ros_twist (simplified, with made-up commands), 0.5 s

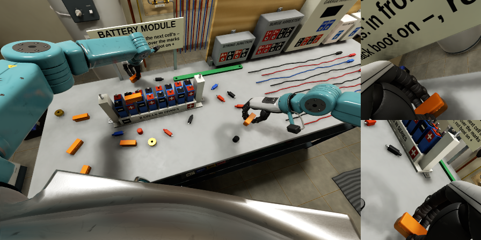R 451 -229 56, 0 0 -100, 60 80 0, 15, tips 14 30 124, 23 60 125, 6 60 125. L 628 305 54, 0 0 -100, -44 -90 0, 15, tips 15 -31 124, 24 -60 126, 7 -61 125. Base. Camera 119 9 538, 51 7 -86, 14 -99 0

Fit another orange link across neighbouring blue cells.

right_twist: {linear: {x: -0.002, y: -0.001, z: 0.031}, angular: {x: 0.00, y: 0.00, z: -0.13}}
right_gripper: {position: 0.000}
right_thumb: {thumb_x: 0.000, thumb_y: 0.000, thumb_z: 0.000}
right_index: {index_x: 0.000, index_y: 0.000, index_z: 0.000}
right_middle: {middle_x: 0.000, middle_y: 0.000, middle_z: 0.000}
left_twist: {linear: {x: -0.008, y: -0.021, z: 0.014}, angular: {x: 0.00, y: 0.00, z: -0.10}}
left_gripper: {position: 0.000}
left_thumb: {thumb_x: 0.000, thumb_y: 0.000, thumb_z: 0.000}
left_index: {index_x: 0.000, index_y: 0.000, index_z: 0.000}
left_middle: {middle_x: 0.000, middle_y: 0.000, middle_z: 0.000}
cmd_vel: {linear: {x: 0.000, y: 0.000}, angular: {z: 0.000}}
